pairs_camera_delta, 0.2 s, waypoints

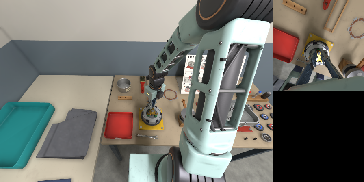R 96 88 743, 0 63 77, 79 -47 39, 16. Base. Camera 753, 0 -63 -77

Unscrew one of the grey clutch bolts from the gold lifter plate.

position x=+3 y=+0 z=+1 rotation rx=+0.0 ry=+18.3 rz=+22.2 | base forward=+0 left=+0 turn_left=+0.0
